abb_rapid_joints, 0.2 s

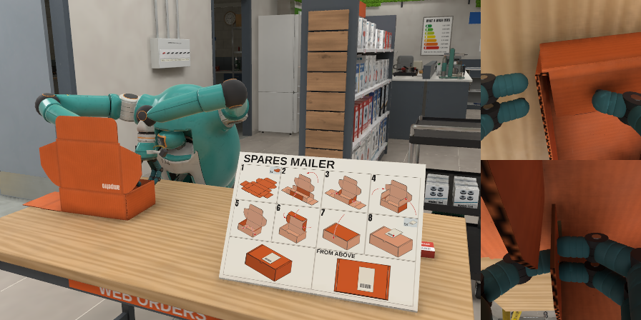R joints 110 68 -85 114 66 -71 -11, 570 -172 33, 43 -1 -90, 3 100 0, 0, tips 0 -11 129, 12 4 130, -12 4 130. L joints 128 53 -93 113 -87 73 78, 469 51 67, 15 -1 -99, 98 -16 15, 49, tips 0 33 130, 12 -33 132, -12 -33 133. Torso joints 377. Base. Camera 1725 821 501, -92 -31 -24, -32 95 -1
T_ROB_R: MoveAbsJ [109.9,68.0,-85.1,113.8,66.3,-70.6,-10.8], vmax, fine, tool0;
T_ROB_R: g_MoveTo 0.0;
T_ROB_R: Set_thumb [0.0,-11.0,128.9];
T_ROB_R: Set_index [11.5,3.7,130.0];
T_ROB_R: Set_middle [-11.5,3.8,130.0];
T_ROB_L: MoveAbsJ [128.2,52.8,-93.0,113.3,-86.7,73.1,78.4], vmax, fine, tool0;
T_ROB_L: g_MoveTo 49.3;
T_ROB_L: Set_thumb [0.0,33.3,130.4];
T_ROB_L: Set_index [11.5,-33.0,132.3];
T_ROB_L: Set_middle [-11.5,-33.1,132.6];
Set_torso [377.1];
Set_base [0.0,0.0,0.0];

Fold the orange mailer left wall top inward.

T_ROB_R: MoveAbsJ [109.3,67.7,-85.6,113.0,66.4,-70.4,-11.0], vmax, fine, tool0;
T_ROB_R: Set_thumb [0.0,7.1,116.0];
T_ROB_R: Set_index [11.5,-8.3,122.0];
T_ROB_R: Set_middle [-11.5,-12.6,120.2];
T_ROB_L: MoveAbsJ [126.8,50.5,-91.2,103.5,-74.7,80.0,58.8], vmax, fine, tool0;
T_ROB_L: g_MoveTo 48.3;
T_ROB_L: Set_thumb [0.0,31.8,130.8];
T_ROB_L: Set_index [11.5,-33.3,132.2];
T_ROB_L: Set_middle [-11.5,-33.0,132.6];
Set_base [0.0,0.1,0.0];
